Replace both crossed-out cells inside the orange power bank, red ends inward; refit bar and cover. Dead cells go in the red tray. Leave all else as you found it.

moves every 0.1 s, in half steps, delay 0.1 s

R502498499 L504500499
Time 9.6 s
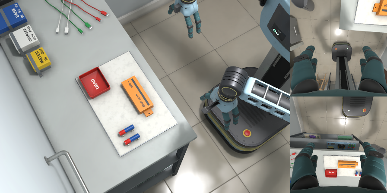C567 R537777443500600500557500418112t519434631i519566631m481566631r481434631e563723515 L564779353500600500443500582112t519566631i519434631m481434631r481566631e635736328

B503499500
B510497499
R502500499 L500500500 B520495497
B531492496
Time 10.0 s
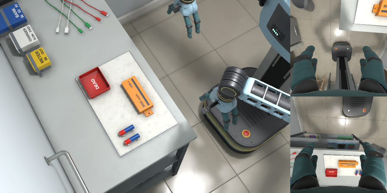C567 R534776442500600500557500418112t519434631i519566631m481566631r481434631e559723514 L561778352500600500443500582112t519566631i519434631m481434631r481566631e631736327

B540489495
B547487494
B552486493
B555485492
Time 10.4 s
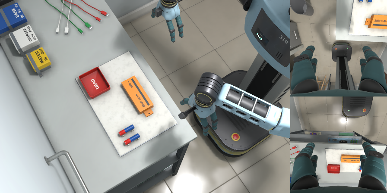C567 R518777438500600500556500417112t519434631i519566631m481566631r481434631e548723510 L543779348500600500444500583112t519566631i519434631m481434631r481566631e617736323

B556484492
B555485493
B551486494
B546488494
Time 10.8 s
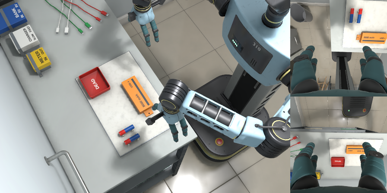C567 R493777433500600500554500416112t519434631i519566631m481566631r481434631e522723504 L516779342501600500446500584112t519566631i519434631m481434631r481566631e587736314

B539489495
B530492496
B520494497
hold
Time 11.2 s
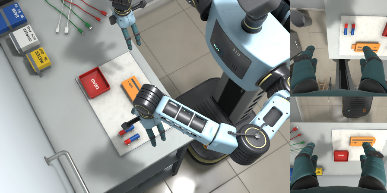C567 R480777430501600500553500415112t519434631i519566631m481566631r481434631e510723501 L501779339501600500447500585112t519566631i519434631m481434631r481566631e572736310

hold
hold
hold
hold
